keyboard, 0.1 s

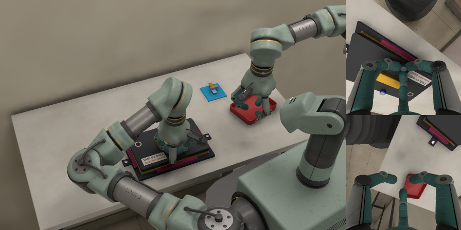R 246 959 958, 0 100 0, -39 0 92, 30, tips 0 -23 133, 20 11 132, -20 11 132. L 15 1042 853, 0 100 0, -6 0 -100, 12, tips 0 14 132, 12 -7 132, -12 -7 132. Base. Camera 1081, 1 72 70, 100 -1 0

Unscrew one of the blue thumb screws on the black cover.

L> x12 thumb 0 1 0 index 1 0 0 middle 0 0 1
